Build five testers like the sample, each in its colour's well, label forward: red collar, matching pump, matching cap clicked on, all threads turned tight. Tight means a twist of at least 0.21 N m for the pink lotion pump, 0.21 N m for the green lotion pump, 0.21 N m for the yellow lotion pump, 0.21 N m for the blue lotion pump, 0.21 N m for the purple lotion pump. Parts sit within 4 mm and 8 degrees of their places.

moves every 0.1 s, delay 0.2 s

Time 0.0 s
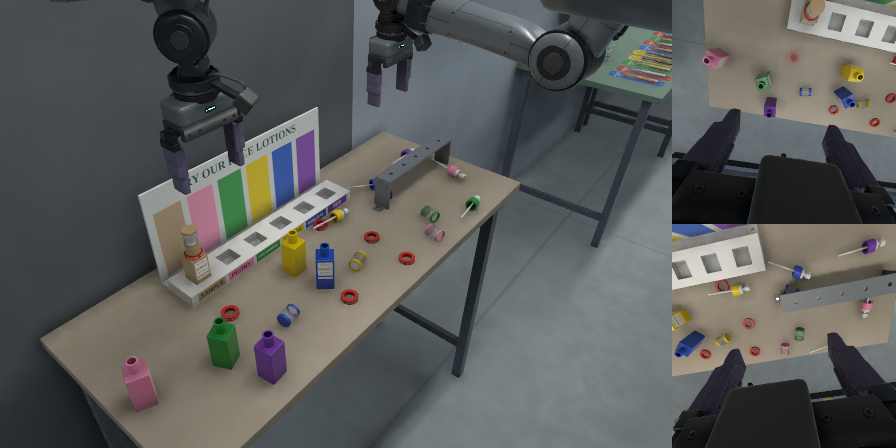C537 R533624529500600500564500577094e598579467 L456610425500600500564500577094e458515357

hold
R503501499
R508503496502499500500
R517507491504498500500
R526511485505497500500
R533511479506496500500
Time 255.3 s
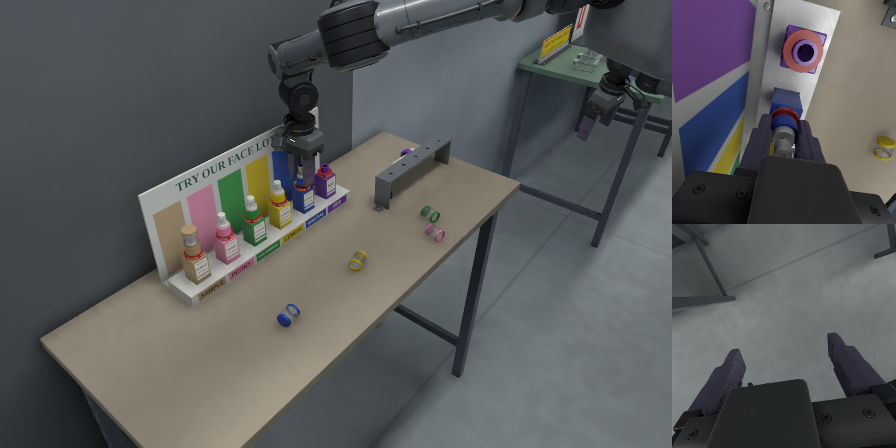C537 R678672581498598520578489561094e732625497 L484672518500600500564500423029e511568459

hold
hold
hold
L500500500500500500500
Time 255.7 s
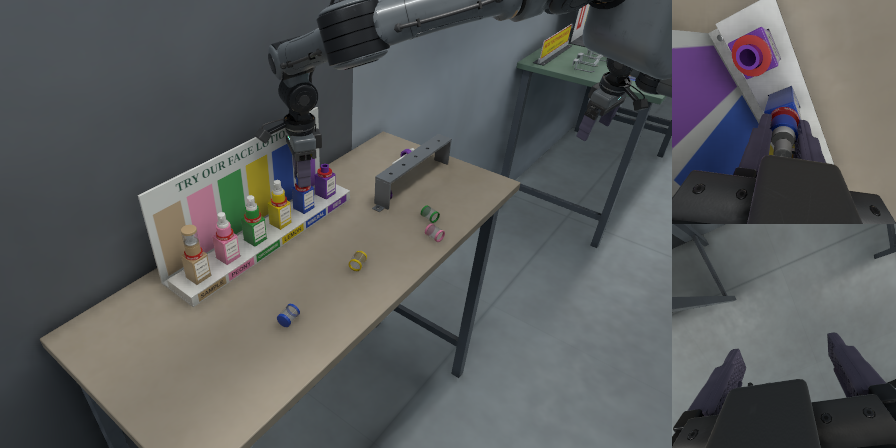C537 R678672581498598520578489561094e732625497 L484672517500600500529500404032e511567459

L500500501500498500500
L500500501500485500500
L500500501500469500500
L500500500500456500500
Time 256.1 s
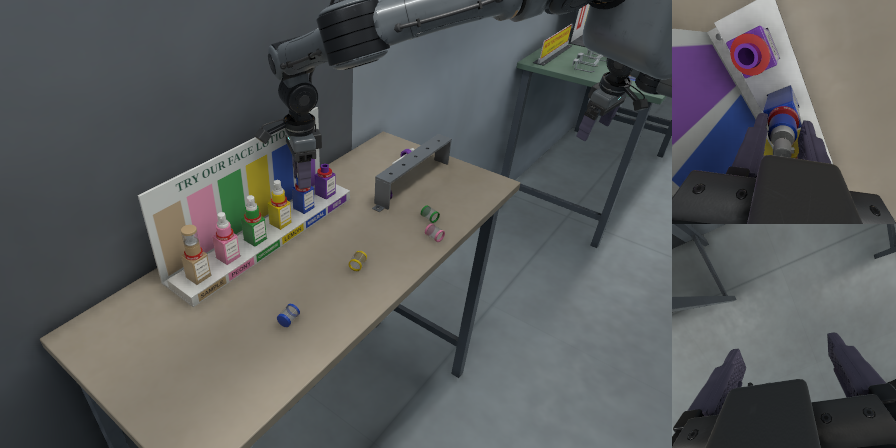C537 R678672581498598520578489561094e732625497 L484672517500600500533500406037e511568459

L500500500500448500500
L500500499500445500500
L500500500500444500500
L500500500500444500500
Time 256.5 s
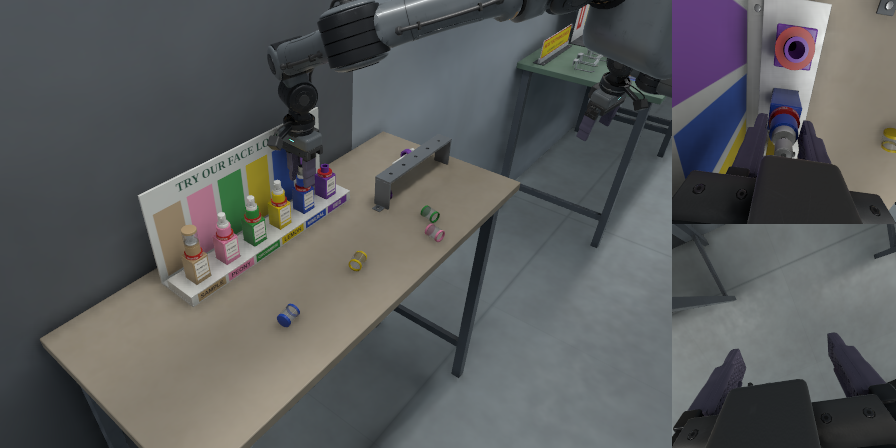C537 R678672581498598520578489561094e732625497 L484672517500600500586500448037e511569459

L500500500500443500500
L500500500500443500500
L500500500500444500500e500500500
L500500500500444500500
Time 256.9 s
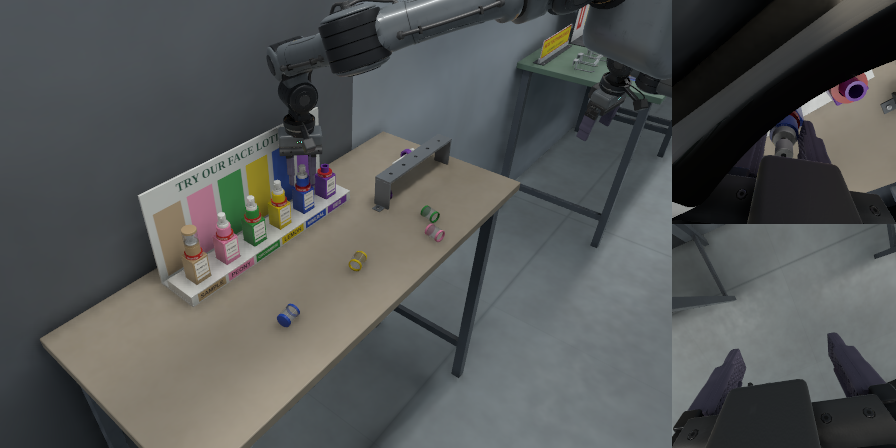C537 R678672581498598520578489561094e732625497 L484672517500600500595500531037e512570458

L500500500500444500500
L500500500500444500500
L500500500500448500480
L500500500500468500500
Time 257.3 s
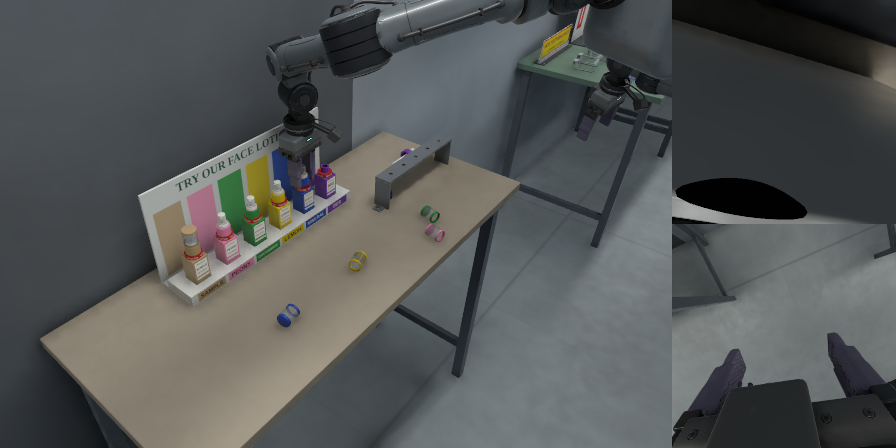C537 R678672581498598520578489561094e732625497 L484672517500600500539500592037e512571458

L501500500500489500500
L500500500
hold
hold
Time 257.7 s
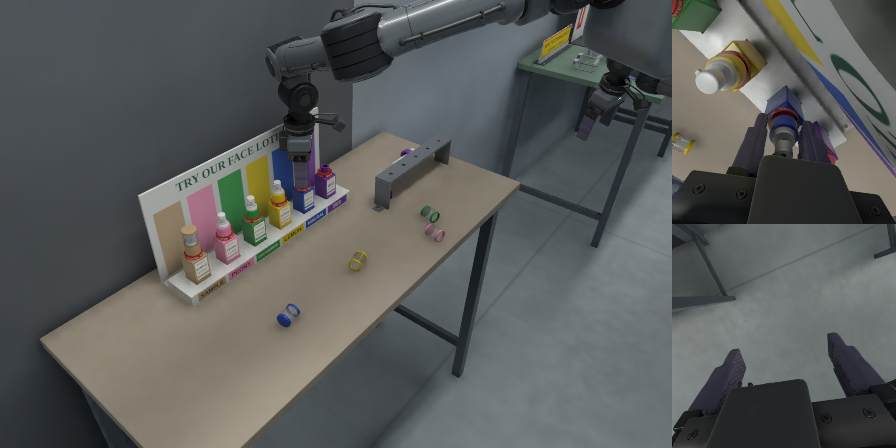C537 R678672581498598520578489561094e732625497 L484672517500600500501500600032e513572458

hold
hold
L500500500500515500500
L500500500500532500500
L500501500500545500500
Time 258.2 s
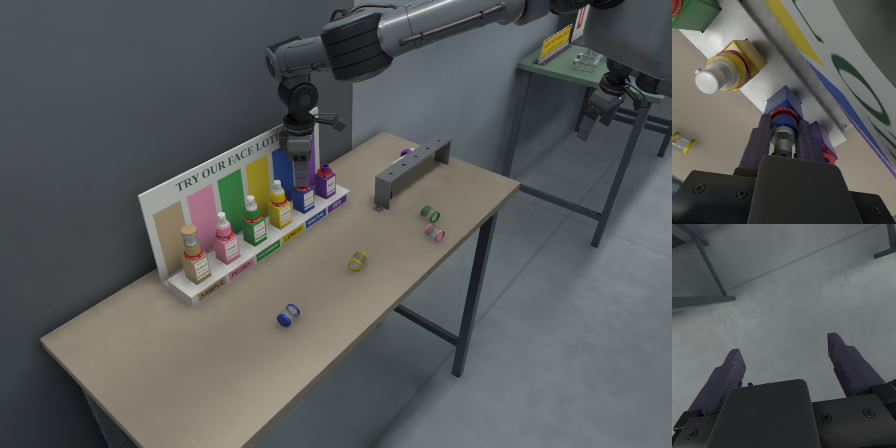C537 R678672581498598520578489561094e732625497 L484672517500600500510500600029e513572458

L500501500500552500500
L500501500500555500500
L500501500500556500500
L500501500500557500500
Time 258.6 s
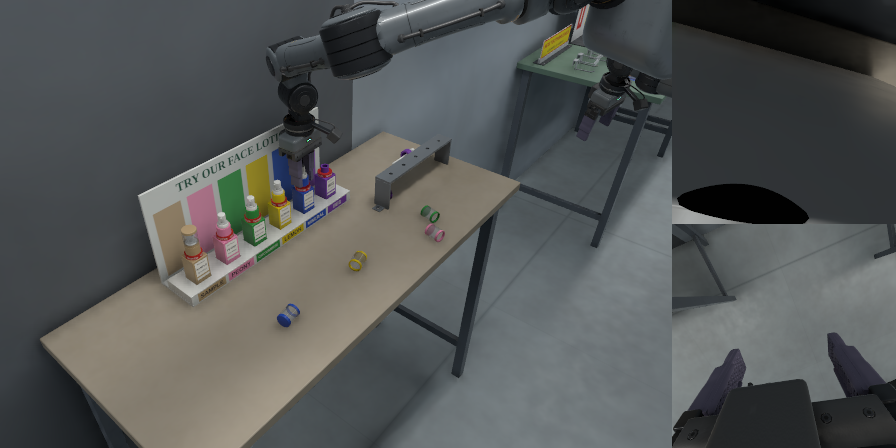C537 R678672581498598520578489561094e732625497 L484672517500600500575500566029e512571458

L500501499500556500500
L500501499500556500500
L500501499500556500500
L500501500500556500500
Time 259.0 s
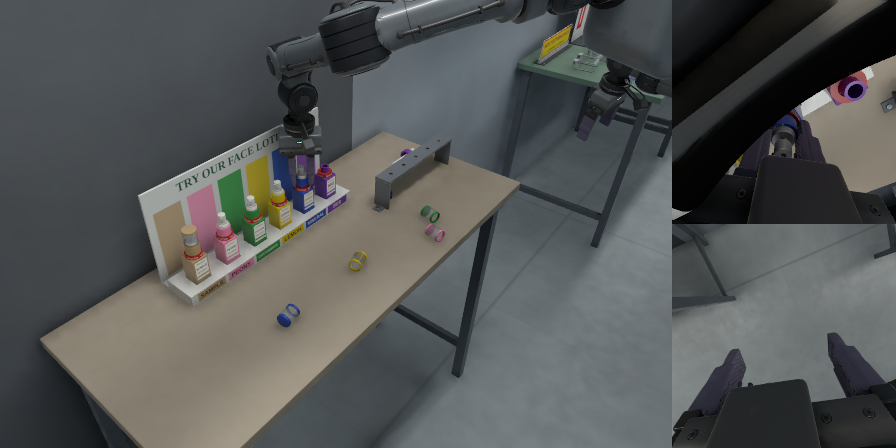C537 R678672581498598520578489561094e732625497 L484672517500600500599500487029e512569458

L500501500499557500500
L500501499500557501500
L500501499500552500510
L500501499500532500508
